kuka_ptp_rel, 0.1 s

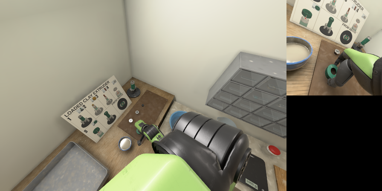R joints -30 4 122 -55 6, 317 -174 26, 0 0 -100, 100 -5 0, 29, tips 15 16 125, 15 76 126, 6 44 74, -10 40 67. Torso joints 866. Base. Head -38 52. Camera 109 -47 754, 49 -38 -78, -62 -79 0

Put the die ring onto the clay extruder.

GRIP(13.1)
SET_thumb({thumb_x 0.0, thumb_y 1.4, thumb_z -0.4})
SET_index({index_x 0.0, index_y -1.4, index_z -0.4})
